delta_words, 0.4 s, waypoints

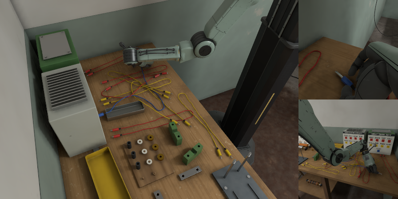R -58 812 1021, -27 86 44, 85 -1 53, 14, tips 22 34 129, 23 80 131, 8 53 90, -14 49 79. Base. Camera 827, 0 74 67, 100 1 0

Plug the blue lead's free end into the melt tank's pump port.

R down 17 open 1t500500500i500500500m500500500r500500500 B500500500
